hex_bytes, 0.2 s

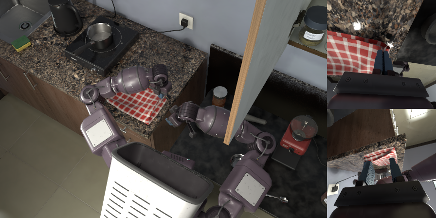R -19 1341 794, -39 85 36, -67 0 -74, 40. L -75 1421 983, -1 100 0, 85 1 -53, 2. Camera 2383, -4 85 53, 100 5 0

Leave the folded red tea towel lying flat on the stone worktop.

80080080080080080093C7EA8367FE800800800FFF
